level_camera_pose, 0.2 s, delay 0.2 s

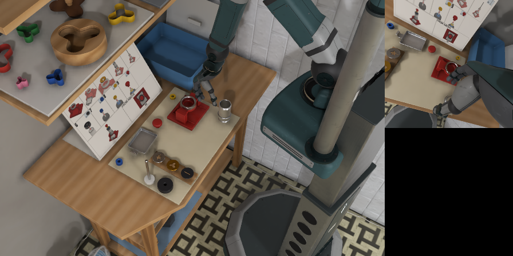R 44 1232 1031, 24 89 -39, -59 45 67, 68, tips 15 6 125, 21 88 126, 4 90 125. Base. Camera 1426, -1 81 59, 100 1 0
R511808508524589461441545567068t500500500i500500500m500500500 B500500500

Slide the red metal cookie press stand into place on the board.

R505814510549587492415549520059t499503500i500497500m500496500
